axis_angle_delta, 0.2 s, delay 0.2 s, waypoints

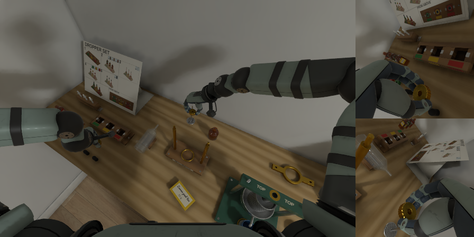R 526 -62 195, -1 -1 -100, 52 86 -1, 23, tips 13 20 104, 20 56 105, 6 55 105, -9 35 47. L 408 334 137, -2 -1 -100, -81 -59 2, 23, tips 13 -20 105, 21 -55 105, 5 -56 105, -8 -36 47. Base. Head 0 54. Camera 128 1 694, 58 0 -81, 0 -100 0

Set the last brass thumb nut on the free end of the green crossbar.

right position: 0.7 -1.5 7.2; rotation: -0.03 0.02 1.00 1.2; gripper: 0.8; thumb: 0.1 1.1 -0.3; index: -0.1 -0.4 -0.1; middle: 0.0 -0.5 -0.2; ring: 0.0 0.0 0.1
left position: 0.0 0.0 0.0; rotation: 0.97 -0.24 -0.04 0.1; gripper: 0.9; thumb: 0.0 -1.2 -0.2; index: -0.2 0.6 -0.2; middle: 0.0 0.6 -0.2; ring: 0.0 0.0 0.0
base: 0.0 0.0 0.0
head: 0.1 -0.2
